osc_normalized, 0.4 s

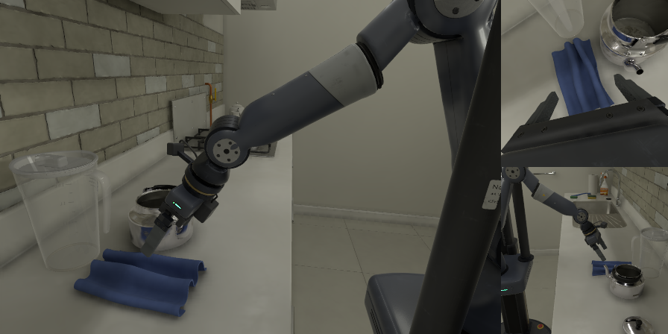R 73 575 110, 8 53 -85, 98 -19 -2, 110. Camera -393 367 410, 94 12 -32, 13 -99 4

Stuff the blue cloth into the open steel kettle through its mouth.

[-0.011, 0.147, -0.167, 0.053, -0.048, 0.166, -1.00]
